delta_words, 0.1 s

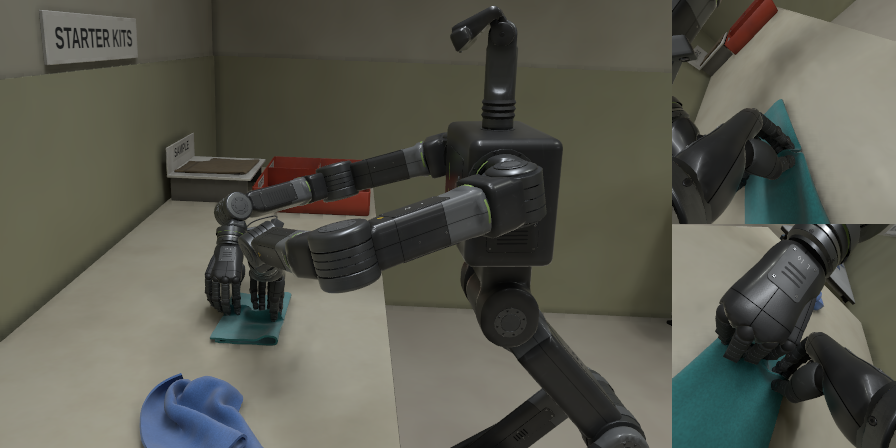R -206 573 1225, 0 100 -2, -1 -2 -100, 4, tips 17 31 126, 25 49 125, 5 51 127, -12 47 122, -27 49 110. L -113 574 1216, 0 100 2, 0 2 -100, 4, tips 15 -32 125, 23 -51 126, 4 -51 126, -13 -48 123, -27 -49 110. Base. Camera 602, 1 29 96, 100 -4 0

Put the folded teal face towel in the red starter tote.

R up 23 away 1 tipaway 0 close 4t501528490i494487495m500491495r500500500l500500500 L right 1 up 23 tipaway 0 close 3t503475491i497513494m501508496r500501499l500500500
